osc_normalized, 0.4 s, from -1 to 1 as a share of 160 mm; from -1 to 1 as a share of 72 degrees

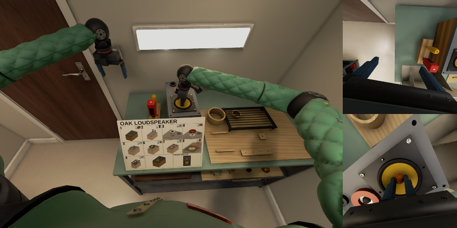R 722 20 178, 0 0 -100, -99 14 0, 22. L 705 392 355, 0 0 -100, 0 -100 0, 110. Base. Camera 141 15 781, 62 8 -78, 13 -99 0

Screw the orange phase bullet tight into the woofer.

[0.000, 0.000, 0.000, -0.002, 0.000, -0.617, 0.99, 0.000, 0.000, 0.000, 0.000, 0.000, 0.000, -1.00, 0.000, 0.000, 0.000]
